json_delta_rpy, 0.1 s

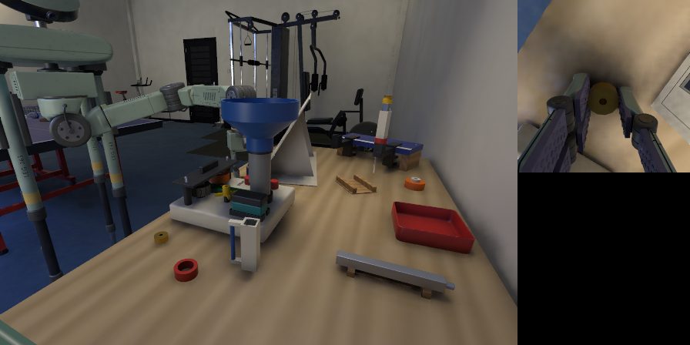R 690 342 22, 0 0 -100, 51 86 0, 25. Base. Camera 1266 -189 313, -65 68 -34, 72 69 0

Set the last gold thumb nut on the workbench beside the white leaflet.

{"arm": {"position": {"x": 0.0, "y": 0.0, "z": -1.0}, "grip": 0.13}}
